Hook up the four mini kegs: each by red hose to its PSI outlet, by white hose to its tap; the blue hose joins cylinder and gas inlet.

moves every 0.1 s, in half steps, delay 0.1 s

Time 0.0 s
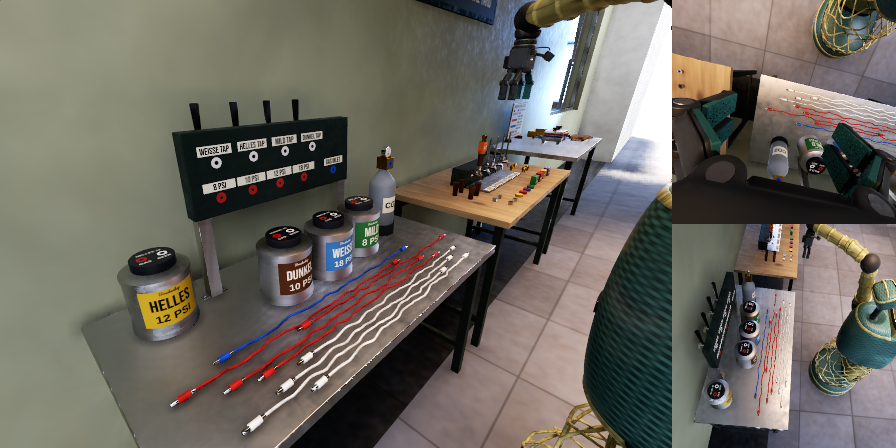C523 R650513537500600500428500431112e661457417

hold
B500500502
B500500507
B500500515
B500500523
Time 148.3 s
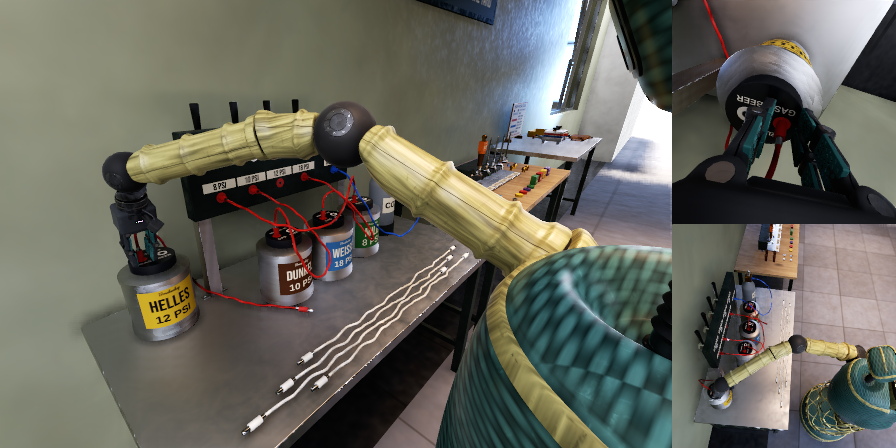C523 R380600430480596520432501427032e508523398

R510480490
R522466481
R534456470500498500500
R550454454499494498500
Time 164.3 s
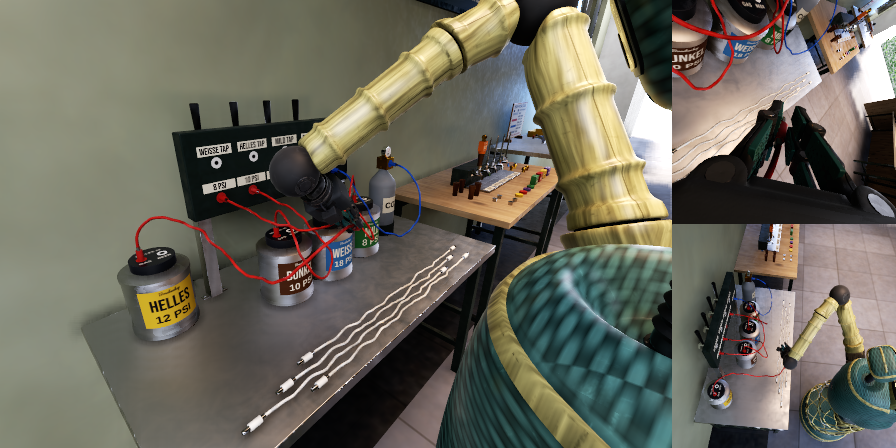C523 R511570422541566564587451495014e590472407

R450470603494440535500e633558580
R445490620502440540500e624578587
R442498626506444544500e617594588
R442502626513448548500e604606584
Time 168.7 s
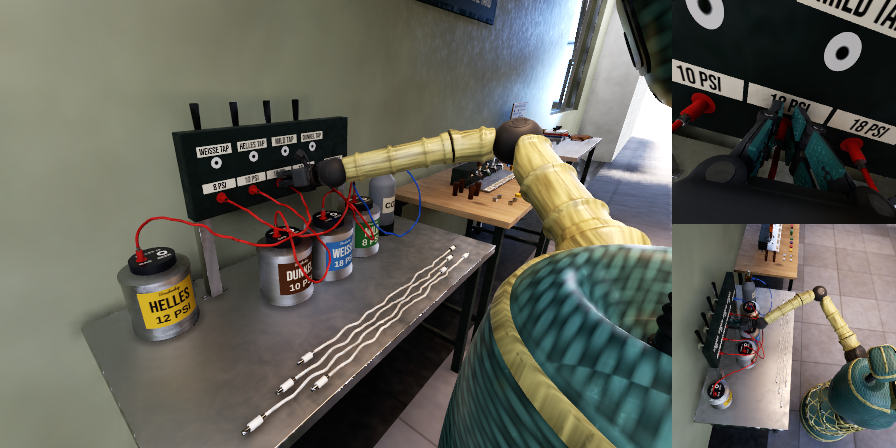C523 R460574516428525564566501575014e617535457

hold
R488500511
R496500505501500502500
R500500500
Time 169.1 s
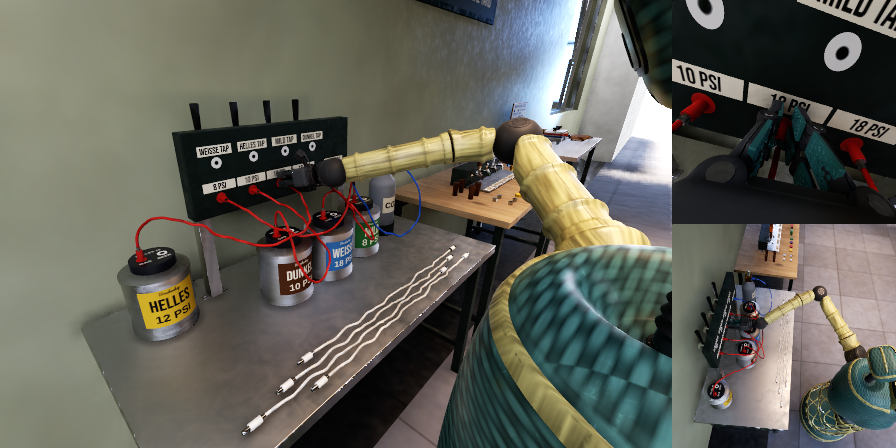C523 R460574516428525564566501575014e617535457

R501500497
R503498496500500500500
R504498498500500500518
hold
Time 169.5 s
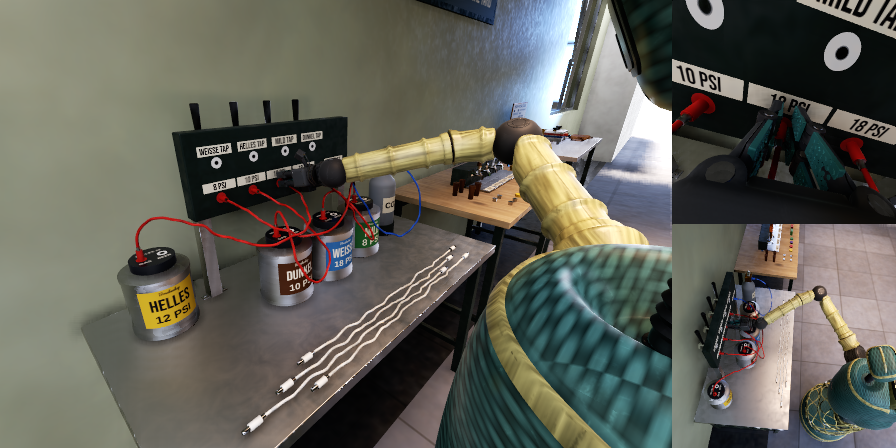C523 R460574516428525564567501575014e617535457

hold
R499500498
R498500496
R503494489
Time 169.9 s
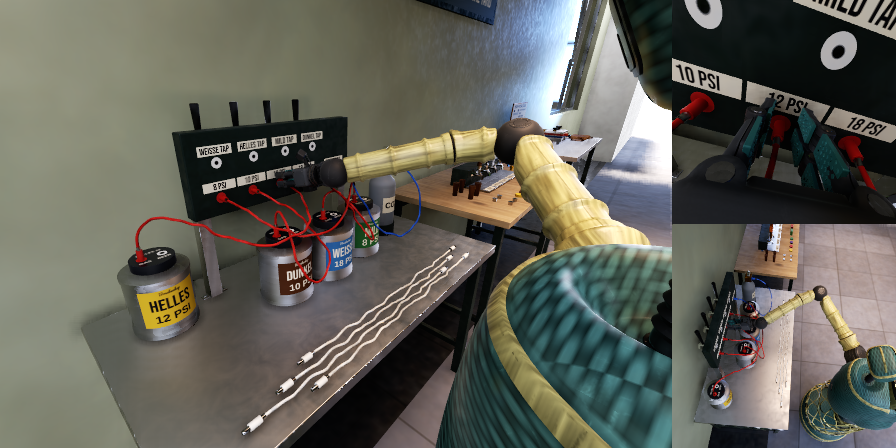C523 R460574516428525564567501575032e618535457

R513484482
R531472469
R546462459497500499500
R563460445491504500500
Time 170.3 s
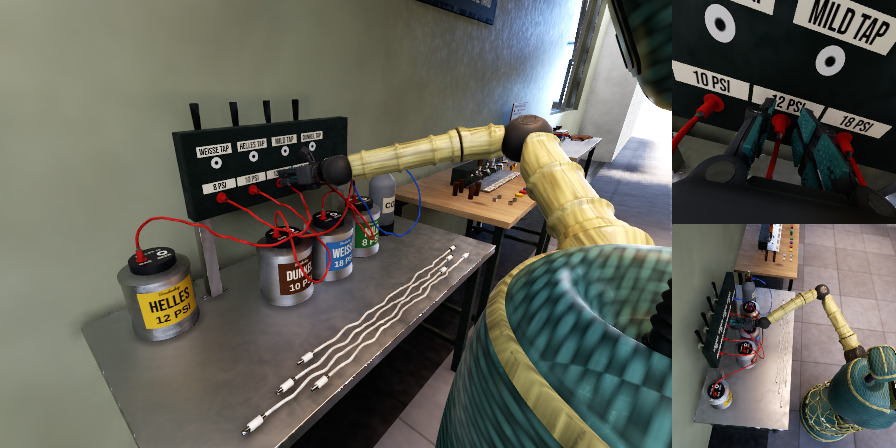C523 R465571511428525564567501575032e622533456

R572462435483508502500e573480478
R578470430469518506500
R581480428456526508500
R580486426446532509500e553476475
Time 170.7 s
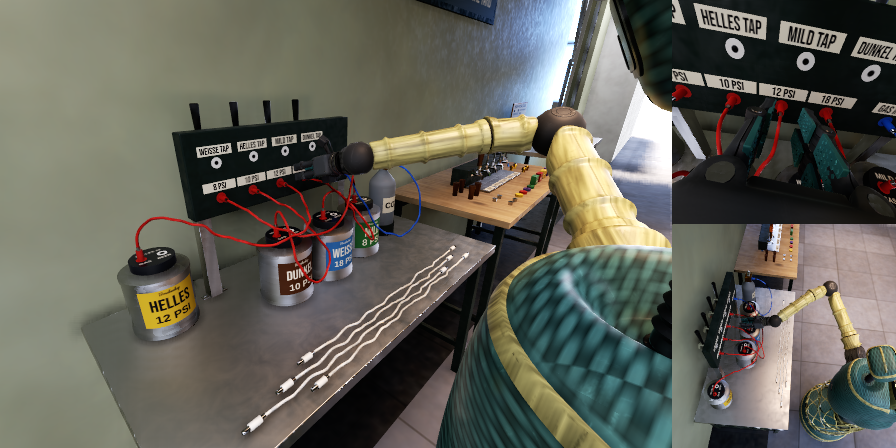C523 R480564497432533566573516567032e637528451

R580490426440538508500e545480478
R580492426439542506500e537482480
R580494426439544506500
R580492426442546507500
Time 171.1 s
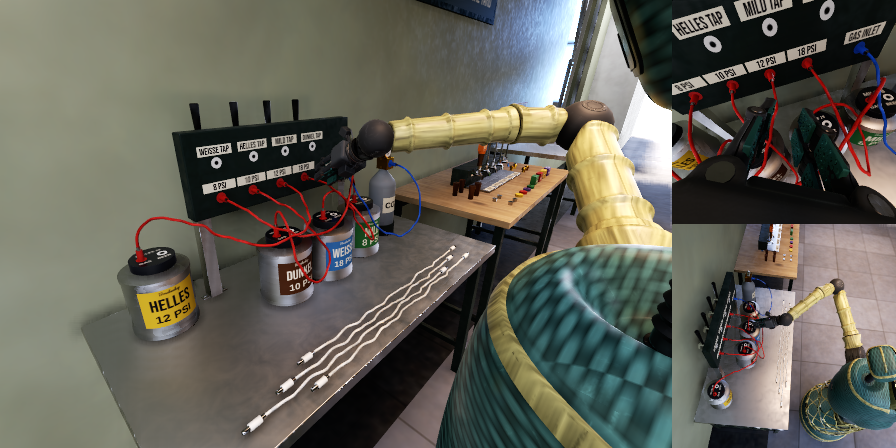C523 R498562481447556564585543532032e647524446

R580492426444548506500e531488481
R578492427444550506500e530492484
R576496426444552506500e528494485
R562510427447554507500e519494489
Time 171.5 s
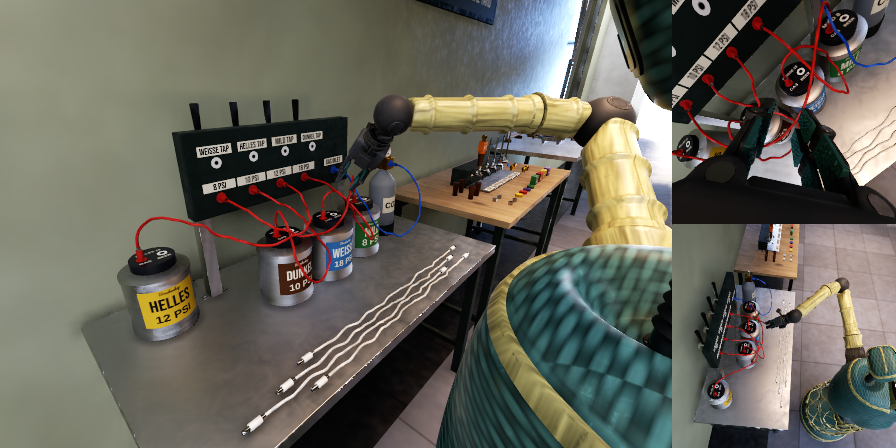C523 R515560465463577552584552482032e655522442

R544526427449556507500e506496494
R520550432451556506500e490496503
R499570436452558508500e478500510
R486582437453558510500e474504515
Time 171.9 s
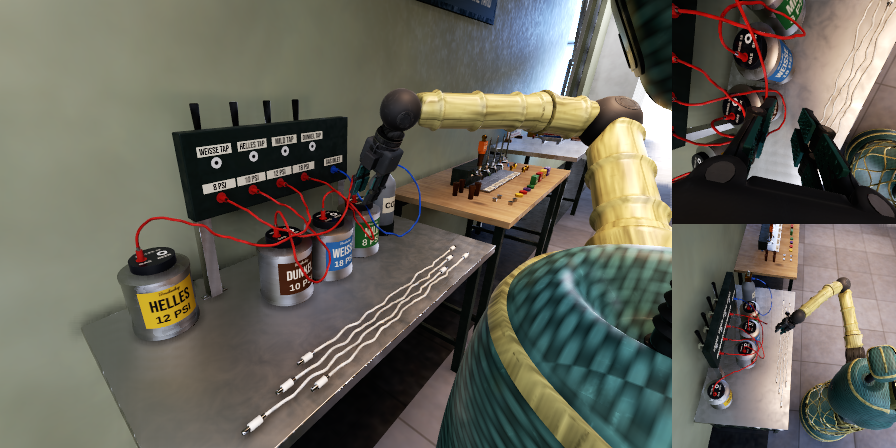C523 R522568450475591533563542434032e657522440

R481586437454558512500e475510516
R481588437455560513500e480516518
R482588439457560513500e483524519
R481582442457558510500
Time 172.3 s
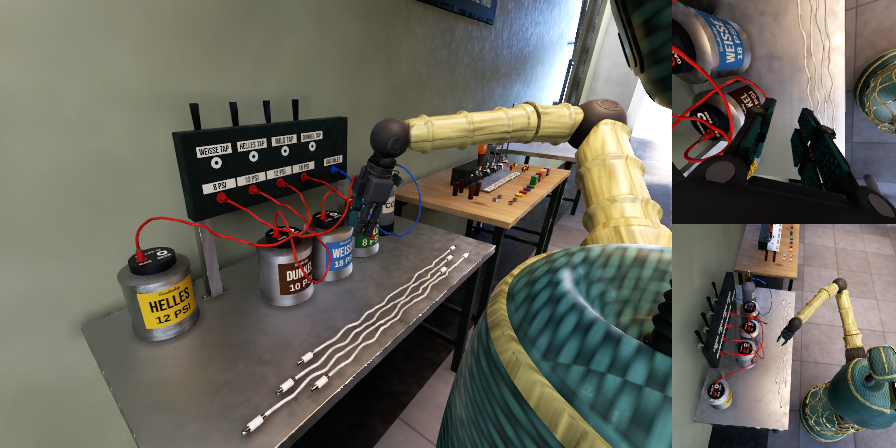C523 R518586437476596513523519405032e652523444

R483574448456556508500
R487562455456556499500
R489552460453552489500
R488546466450550484500e468516517
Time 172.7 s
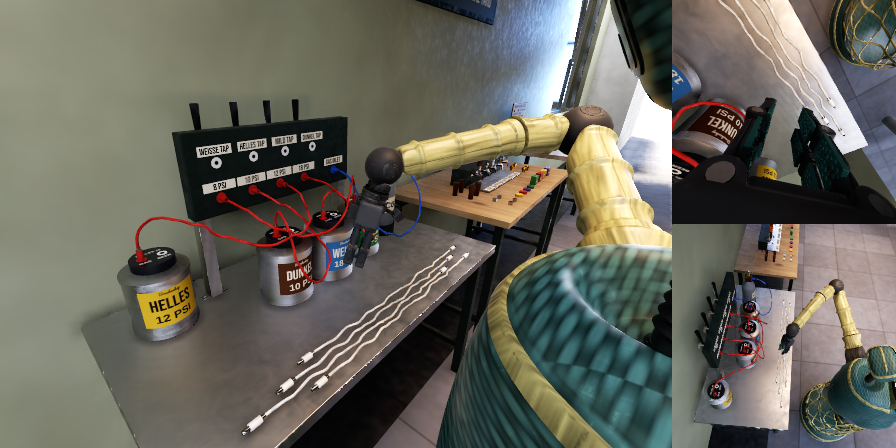C523 R515601427475597493482489402032e649527447

R490540469448550481500e472524520
R492538470450550480500e476526518
R492538473450548480500e482528517
R491538471450548480500e486534517
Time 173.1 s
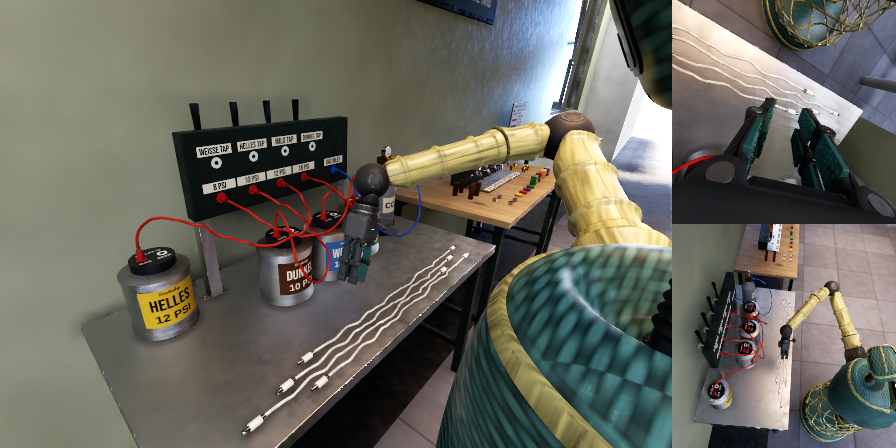C523 R513610420480592466446461426032e642531451

R491536471450548480500e495538516
R491536471450548480500e502542515
R492536473453548480500e505546513
R491536471453548480500
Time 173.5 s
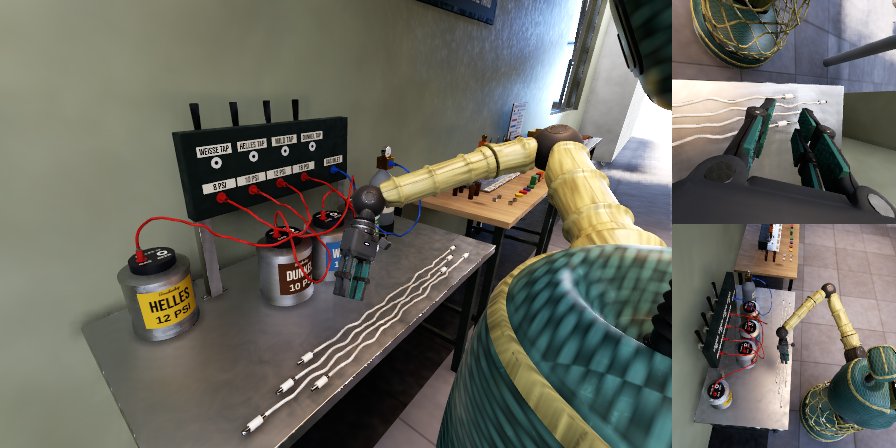C523 R511618414476577441419451468032e640538454

R491536471451548481500
R490538474450548480500
R490538474450548480500
R489536472451550481500
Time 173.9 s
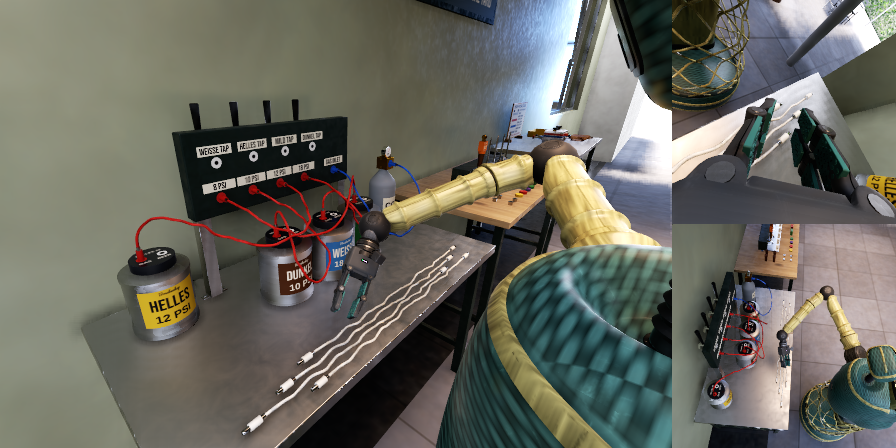C523 R509626408463558427409461516032e642548456

R490536474451550481500e531564503
R486536478454546482500e527564503
R479538487458542482524e514560504
R461540503467532486500
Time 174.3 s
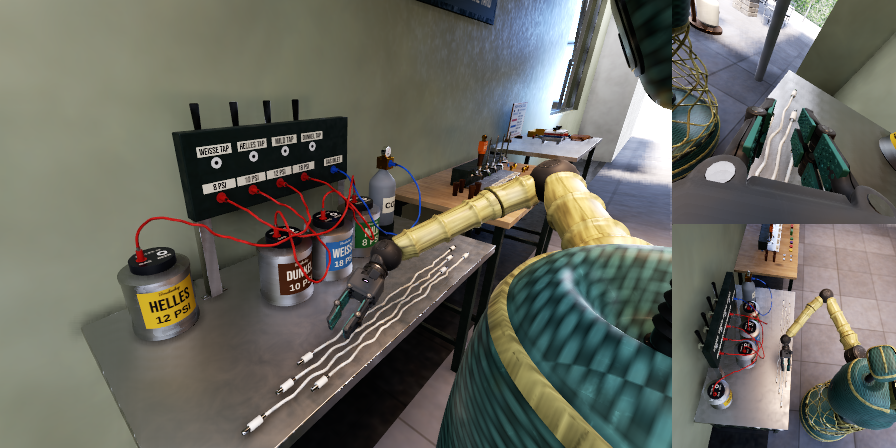C523 R506634403443538427418487556032e647560457

R446542518477522492500
R438546528
R440544524497502499500
R458534512
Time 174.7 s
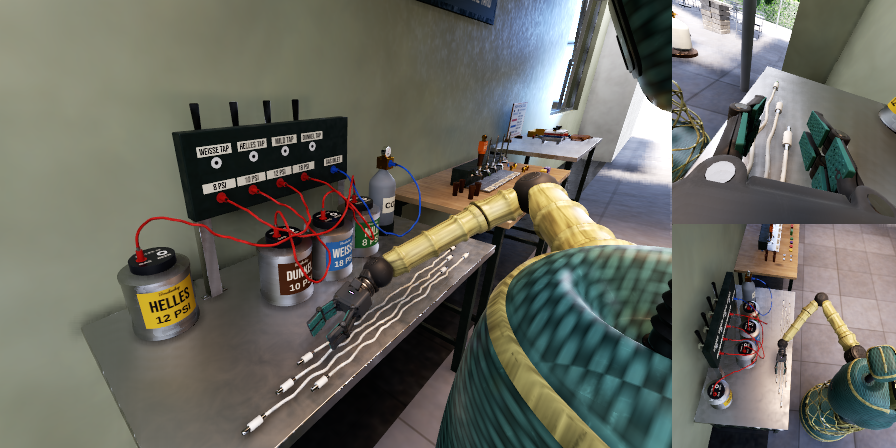C523 R495643407436531430426500567056e640570461

R478526501
R492512498
hold
hold
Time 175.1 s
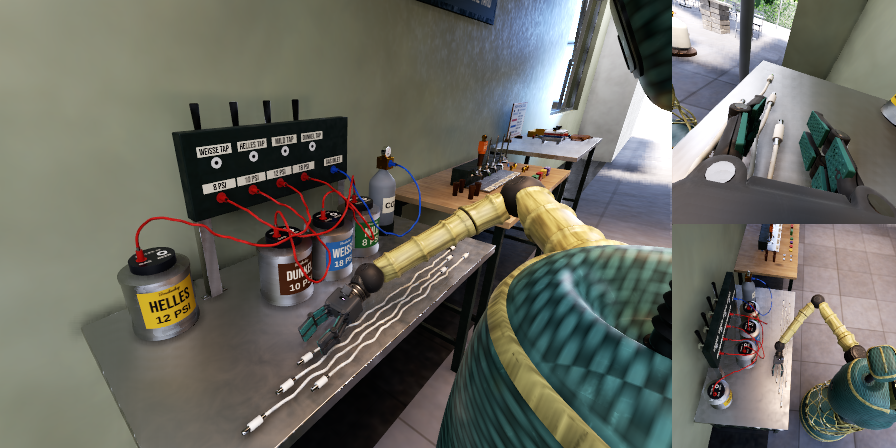C523 R490648408436531429426500567056e632573462

hold
R493506492500500500464
R485514485
R485520485
R492522490
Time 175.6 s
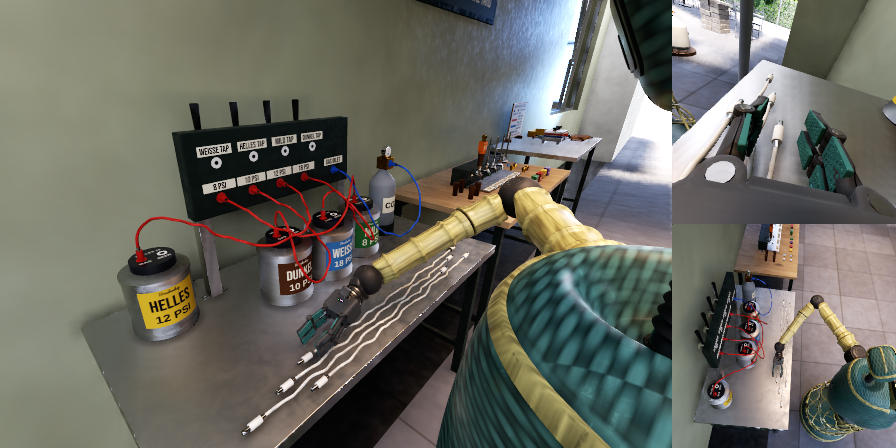C523 R489649407436531429426500567040e630574463

R496522493501500502500
R496518493
R497512495
hold
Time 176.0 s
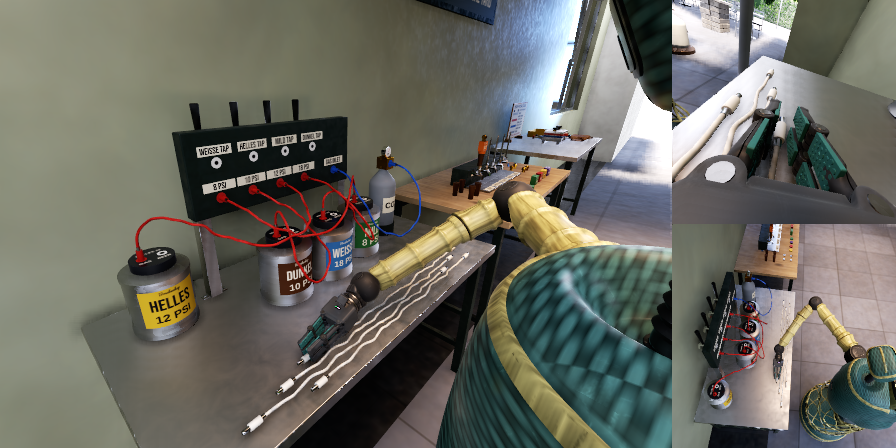C523 R487653405436530429426499567020e628577463

R499504498500500500480
hold
hold
R497502499502500499500
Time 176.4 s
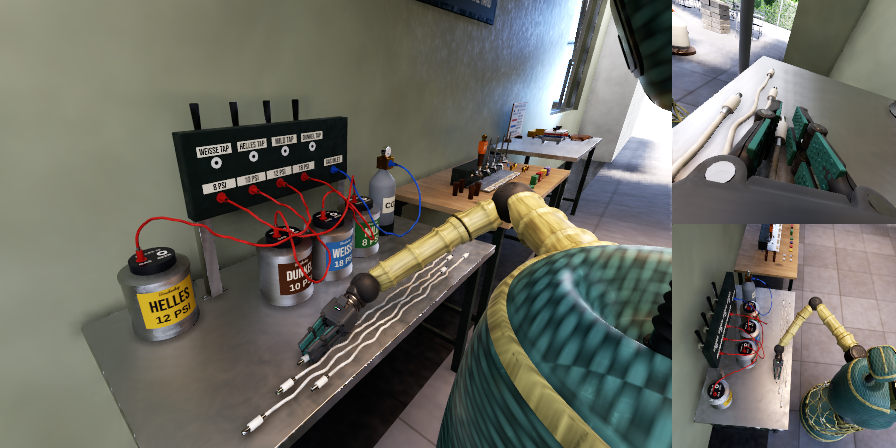C523 R487654405436530429426500567015e628578463

hold
hold
hold
hold
R500492500
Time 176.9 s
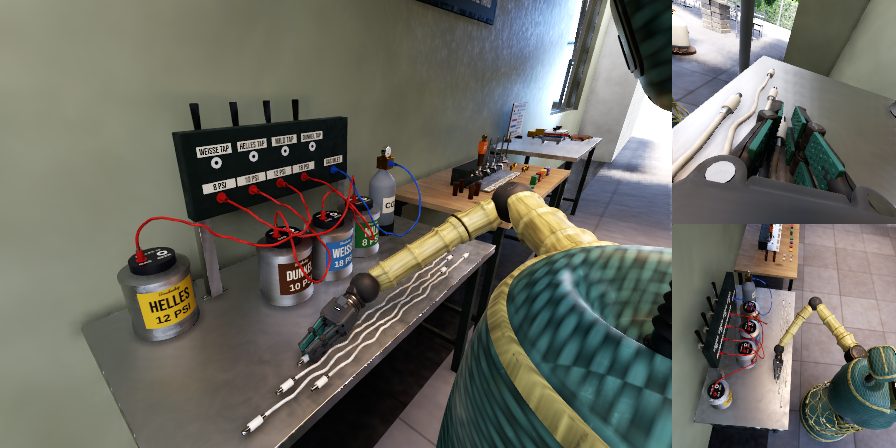C523 R487654405436530429425500567014e627577463

R505480497e512492498
R525464488
R548452483502502499500
R566442482506498499500
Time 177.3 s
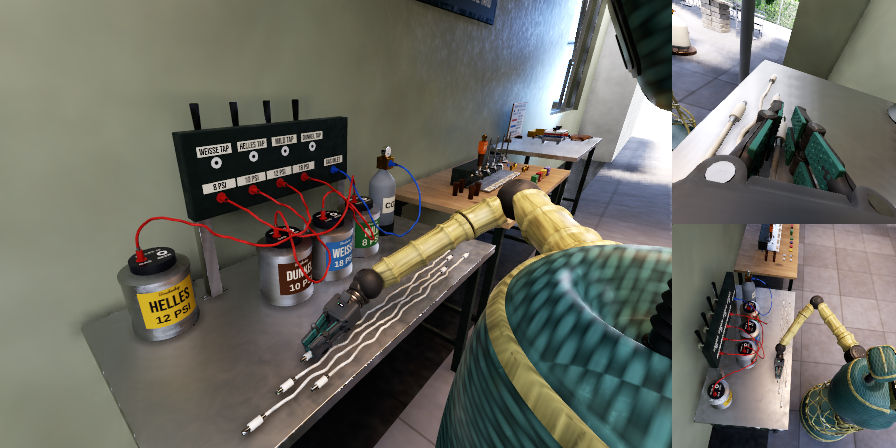C523 R491648403436531430426500567014e631575463

R572436485513492499500e574442477
R558432498523486496500e563444477
R540428510529482495500e548450480
R529426516534478495500e524442482
